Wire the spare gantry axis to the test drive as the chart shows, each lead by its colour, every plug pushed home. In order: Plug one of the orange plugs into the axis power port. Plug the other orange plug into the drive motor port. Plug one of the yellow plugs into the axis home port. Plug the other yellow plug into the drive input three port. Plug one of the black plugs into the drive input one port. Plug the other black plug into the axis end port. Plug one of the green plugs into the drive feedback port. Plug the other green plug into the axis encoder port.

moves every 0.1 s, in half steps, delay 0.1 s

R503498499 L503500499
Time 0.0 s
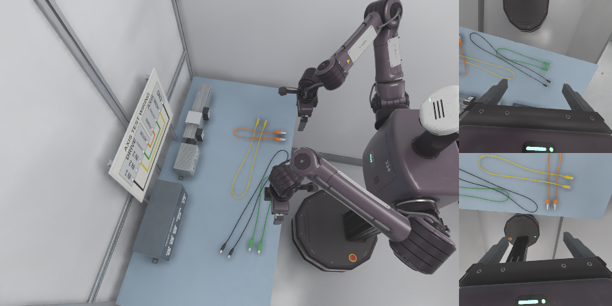C563 R563746412500600500505500600110e624666458 L531731318500600500495500400110e596658275

R503494499 L503496499
R503486499e494486498 L503484499e497488503
R503472499e494470498 L503472497e497472503
R503460497e494460498 L503460497e497462503
R503452497e498456495 L503452497e498458506
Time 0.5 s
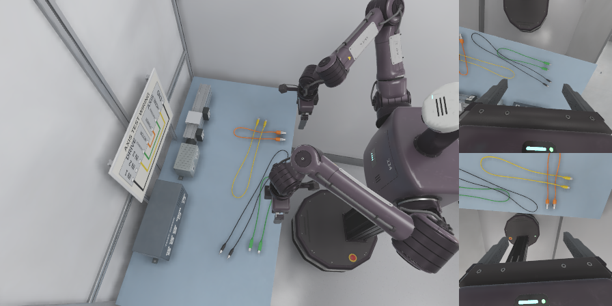C563 R563740412500600500505500600110e624661458 L531725318500600500495500400110e596652275

R503450499e498454495 L503448499e497458507
R503450499e498456495 L503450499e497458507
R503456499e497458497 L503456499e496460505
R503458499e495458496 L503460499e496460505
R503458499e494458498 L503460499e496460505
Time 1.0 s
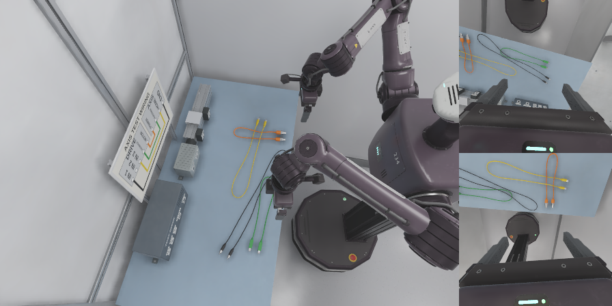C563 R563728412500600500505500600110e624649457 L531712318500600500495500400110e596641276

R503458499e494458498 L503460499e495460502
R503460499e494458498 L504460500e495460502
R503460499e494458498 L504460500e495460502
R503456497e495456496 L503456499e496460505
R503456497e495458496 L503456497e496460505
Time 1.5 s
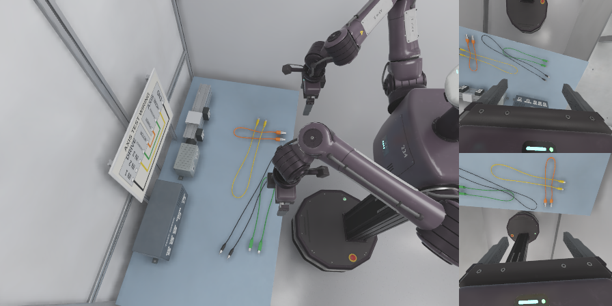C563 R563716412500600500505500600110e624637457 L531701318500600500495500400110e596629276

R503460499e494460498 L503460497e495462502
R503466499e494462500 L503468497e494464500
R503476499e491468501 L503478499e492470499
Re492482499 L503488499
hold
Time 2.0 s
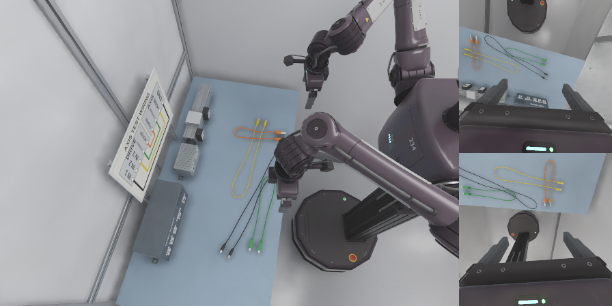C563 R563709412500600500505500600110e623629458 L531694318500600500495500400110e596620275

R503498499
hold
hold
hold
hold
R503500499498496499500
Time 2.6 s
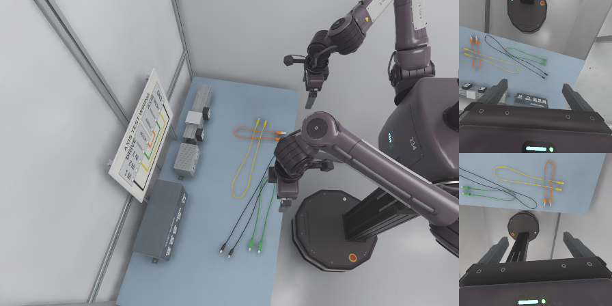C563 R563709412500600500505500600110e624629458 L531694318500600500495500400110e596620275

R503500499496492500500
R503502499494488500500
R502502501491484501500
R502504501489480500500
R502506501487476501500
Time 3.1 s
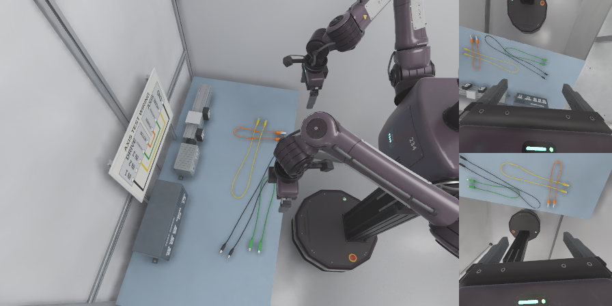C563 R563710413501600493492507599110e625632461 L531694318500600500495500400110e596620275

R501506498486472503500
R501508498483470504500
R499510497481466506500
R499510497480462507500e503536527
R501510496477460511500
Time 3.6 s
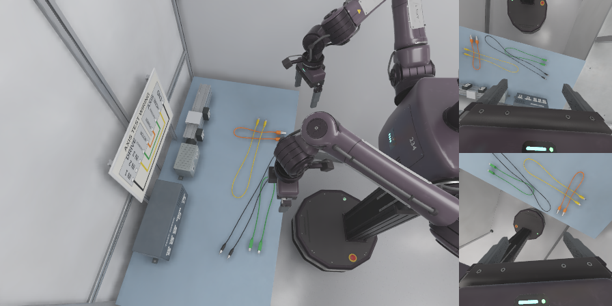C563 R562713413501597476461522590110e628640468 L531694318500600500495500400110e596620275

R501512496476458512500
R500514494475454516500
R499514491473452520500
R500514489471452526500
R500514487470452529500
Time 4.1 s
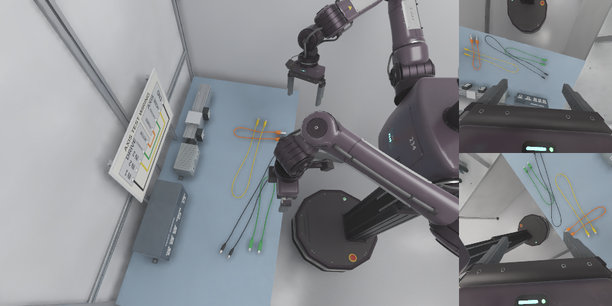C563 R561717411500588453424531557110e632653476 L531694319500600500495500400110e596620275

R499514487470452534500
R499514485471454538500
R501514481469456542500
R500514478470456546500
R498514478471458549500
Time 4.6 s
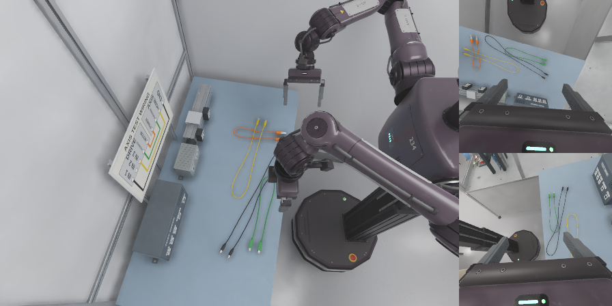C563 R560721407497570429401506511110e637671481 L531693319500600500495500400110e596621275

R500512477470462551500
R501510475471464555500
R500510472472468558500
R500508470472472558500 L503500497
R503506469473476560500
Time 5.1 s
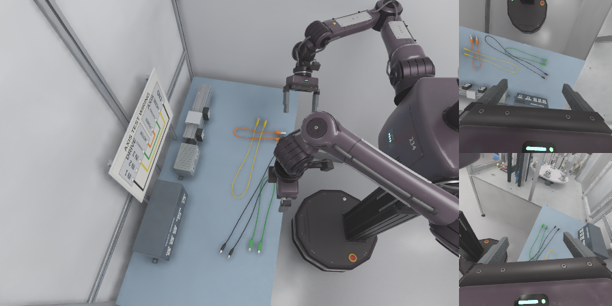C563 R559725400493545411412454484110e641690482 L531694319500600500495500400110e596621275

R501504468475480561500e511566489
R501502468476484559500e509564486
R500500470478488558500e508558484
R500500470479492556500e509554482
R499498468480494554500e505552481
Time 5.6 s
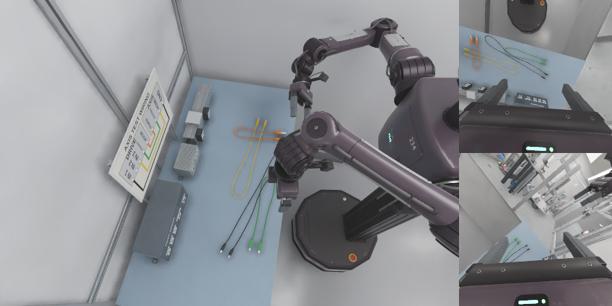C563 R558726393488518402454412489110e644707478 L531694319500600500495500400110e596620275

R501498468483498551500e503550480
R500494472484500548500e503546480
R502494473486500544500e501542479
R501494475487502540500e501538479
R500494477489504536500e501534479
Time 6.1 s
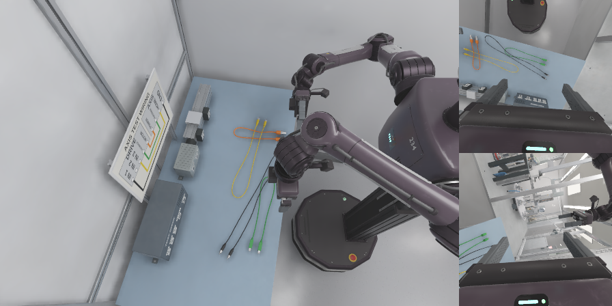C563 R557725385485498401496400503110e645719472 L531694318500600500495500400110e596621275

R501494479490504533500e501530481
R502494484492504527500e499526485
R501496485492504522500e499522487
R503496486494504517500e498516489
R502494490497502514500e497512490
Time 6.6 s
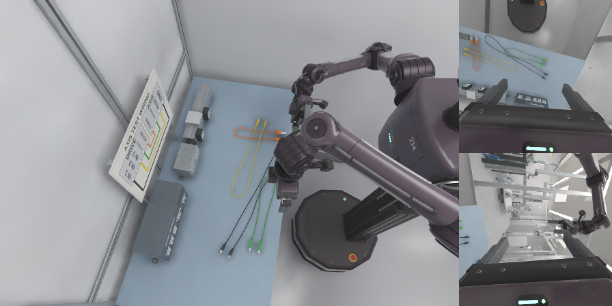C563 R557724381483486402521403510110e646725468 L531694318500600500495500400110e596621275

R503496493499502508500e496508494
R504498495499502504500
hold
hold
hold
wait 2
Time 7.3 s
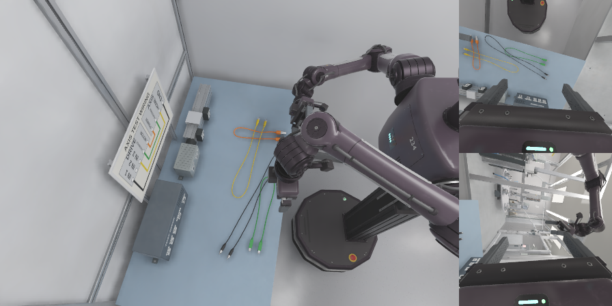C563 R557724380483485403525404511110e647726467 L531694318500600500495500400110e596621275

R503498497
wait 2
R503498497
B502501495
B505502485
B509504474
B513505464
B517506455
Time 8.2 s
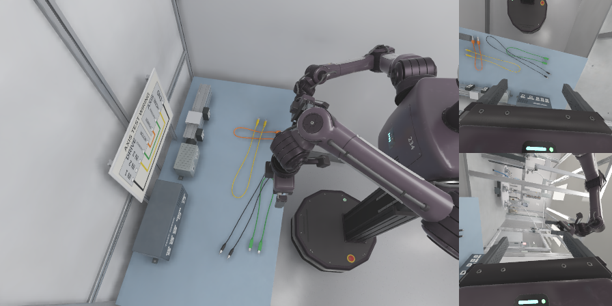C563 R556724384477485404526404509110e651726466 L527693324500600500489500401110e586621279

B520507446
B522509439
B524509433
B526509428
B527510424
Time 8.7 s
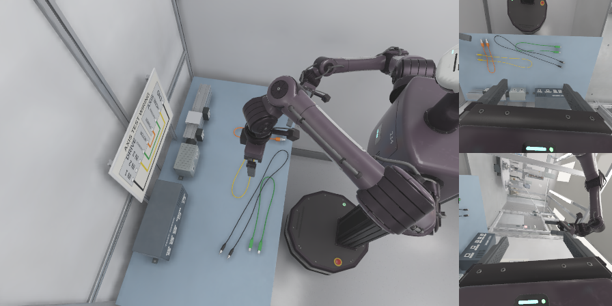C563 R554724403456485411527404503110e666726460 L512694351500600500467500406110e559621294

B528510422
B528510421
B528510422
B527510425
B526509429
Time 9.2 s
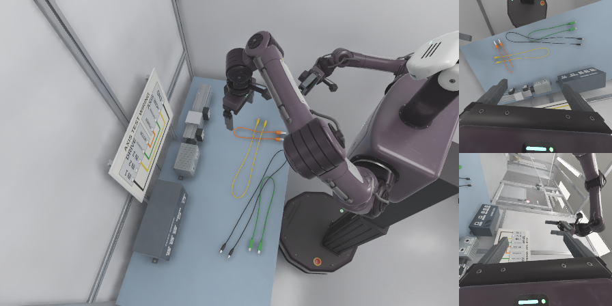C563 R558724427432485428527404495110e683726448 L502694390500600500441500419110e530621321

B524508435
B521508441
B518507448
B515506457
B512505467
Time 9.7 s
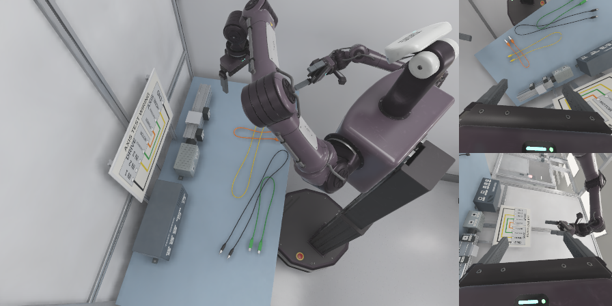C563 R566724444417485446525404489110e692726437 L503694420500600499424500435110e516620345

B508504477
B505502487
hold
hold
hold
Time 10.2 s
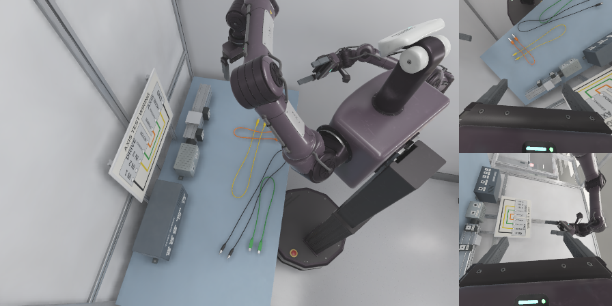C563 R569724448414485451524404488110e693726435 L505694428500600500420500440110e513620351

hold
hold
hold
L499502497500502500500
L503510499500510500500
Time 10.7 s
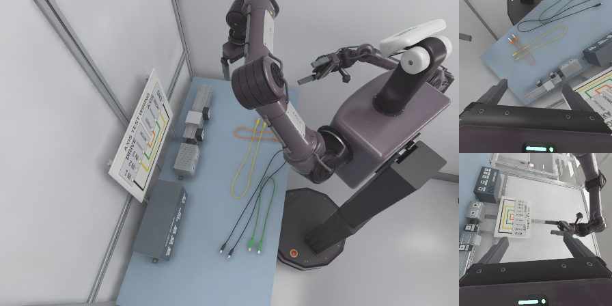C563 R569724448414485451524404488110e693726435 L505694428500600500420500440110e513621351

L505524504499518497500
L505538508498528495500e484520526
L507552511498540495500e475528531
L511564515498548493500e474534535
L518576515498556489500e473540539
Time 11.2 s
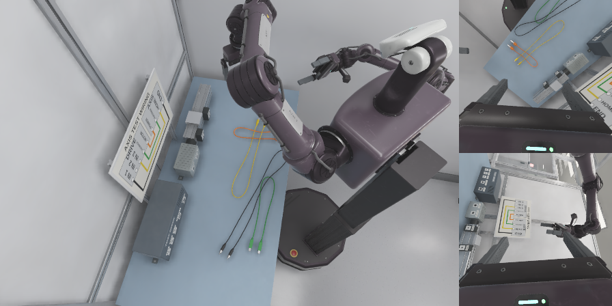C563 R569724448414485451524404488110e693726435 L506704431503600497407502463110e508626357

L522586515500564487500e469546542
L529592513504570484500e467554541
L536600511504572482500e467564543
L543606510507576481500e469570544
L550608508510576478500e472572541
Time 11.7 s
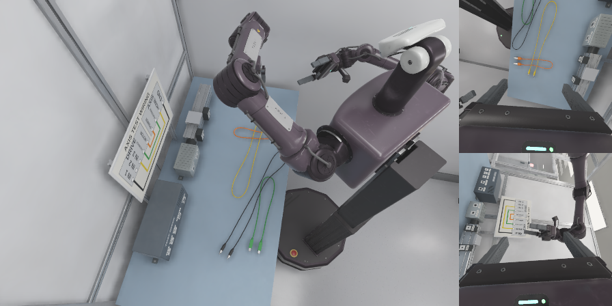C563 R569724448414485451524404488110e693726435 L514730436514599492405516526110e500641368

L557606502514576475500e474578535
L561604497517574477500e474582529
L564600494520572475500e476584523
L566592490522566474500e485582522
L567584487524560477500e488578515
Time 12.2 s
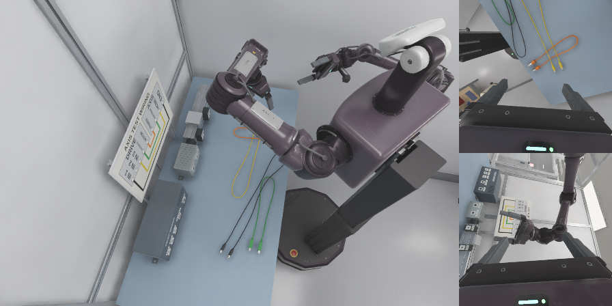C563 R569724448414485451524404488110e693726435 L531759437531595490451524584110e493663375

L565576486523556479500e489574511
L561568485523550479500e496572509
L555556484522542481500e495564502
L548546486521534484500e495552502
L539538487518526487500e501542498
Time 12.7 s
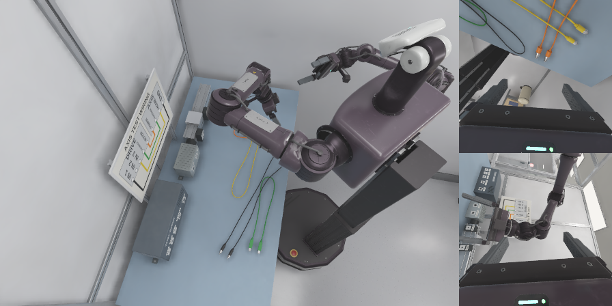C563 R569724448414485451524404488110e693726435 L548778433545589492499510600110e491681376

L530528488512520490500e501534503
L521516491509514493500e501522503
L511508493505508498500e502516501
L504502495e502508501
Le502502501
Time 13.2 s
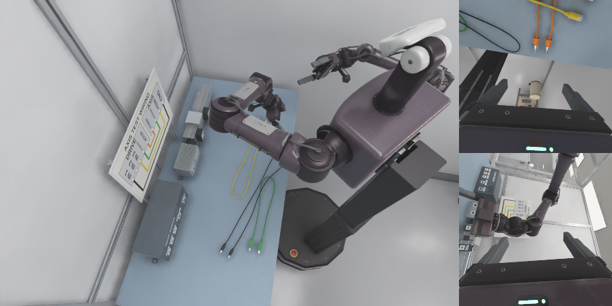C563 R569724448414485451524404488110e693726435 L554784432549587492514501599110e491687376

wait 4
L500498496
hold
L500498496
hold
hold
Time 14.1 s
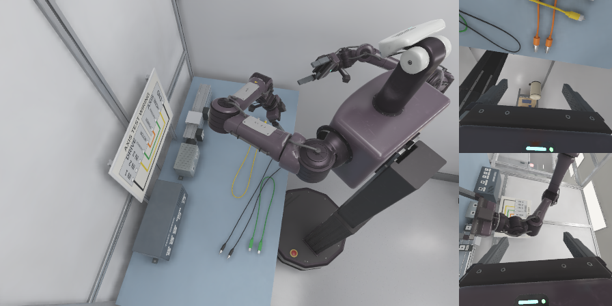C563 R569724448414485451524404488110e693726435 L554784431549587493514501599110e491687376

R504488491497498507460 L500522496500500500460
R507474488494496515460 L498548495501500498460
R513462483492492522460 L496572492501500498460
R514454480489490528500 L494588493502498501500
R517452478488490532460 L496596494
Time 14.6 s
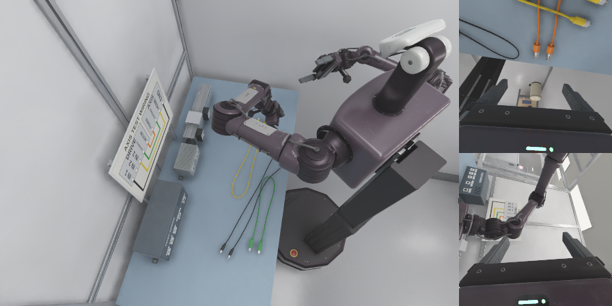C563 R571716445421468448540408495092e692730432 L553798431550586493514500599110e494695378

R517450478488490532460 L496590494e528548517
R518450479488490532460 L498568495e524536511
R518450479487490534461 L498546495502500501460e517526506
R518450479487490534500 L498524495502498501460e507514503
R518450479488490532500 L499504497502498501460
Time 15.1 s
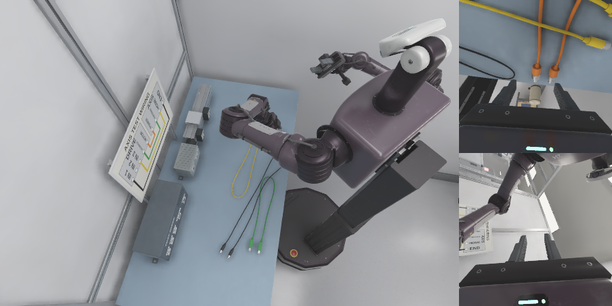C563 R576703440440440447566425510024e685738426 L553815430550586494513500599060e499704380

R518452479488490532500 L499498497500500500472
R518454479488490532500
R520454482489492530500
R517458483488492527500
R515468484492492522500
